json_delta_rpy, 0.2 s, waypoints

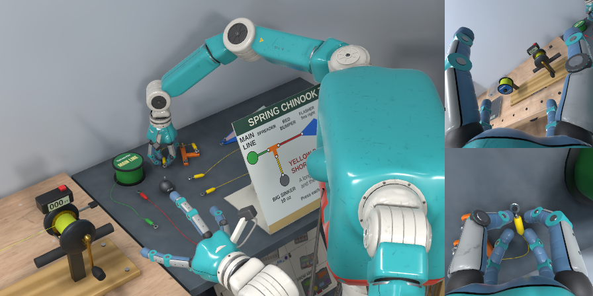R 527 -468 12, 0 -1 -100, 67 -74 0, 23, tips 0 -18 123, 18 0 123, 0 18 123, -19 0 123. L 394 322 431, 66 -75 -7, -74 -67 5, 126, tips 0 73 123, 73 0 123, 0 -73 123, -73 0 123. Base. Camera 278 1261 1258, 4 -82 -57, -100 -3 -3

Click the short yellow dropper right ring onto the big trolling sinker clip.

{"right": {"position": {"x": -2.6, "y": 0.2, "z": -0.4}, "grip": 0.22, "thumb": {"thumb_x": 0.0, "thumb_y": -3.0, "thumb_z": 1.5}, "index": {"index_x": 2.0, "index_y": 0.0, "index_z": 0.8}, "middle": {"middle_x": 0.0, "middle_y": 1.1, "middle_z": 0.5}, "ring": {"ring_x": -1.4, "ring_y": 0.0, "ring_z": 0.5}}, "left": {"position": {"x": 0.2, "y": -0.2, "z": 0.0}}, "base": {"forward": 0.2, "left": 0.0, "turn_left": 0.0}}
